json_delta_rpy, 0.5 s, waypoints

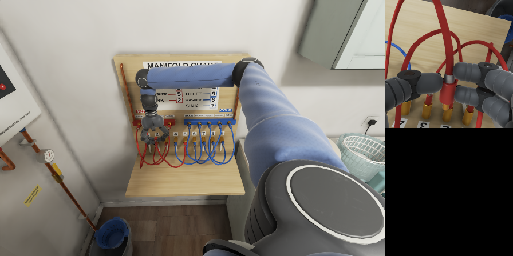R 759 -489 325, -1 1 -100, 62 79 0, 10, tips 0 -18 158, 15 13 159, -15 16 160. Base. Head -48 37. Camera 115 -75 977, 53 -59 -60, -74 -67 0

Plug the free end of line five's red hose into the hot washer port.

{"arm": {"position": {"x": 70.5, "y": -66.3, "z": -10.1}, "rotation": {"roll": 0.5, "pitch": 0.3, "yaw": -6.2}, "grip": 0.00, "thumb": {"thumb_x": 0.0, "thumb_y": 12.1, "thumb_z": -6.8}, "index": {"index_x": 0.0, "index_y": -10.0, "index_z": -5.0}, "middle": {"middle_x": 0.0, "middle_y": -11.4, "middle_z": -5.4}}, "base": {"forward": 0.1, "left": -0.1, "turn_left": 0.0}}
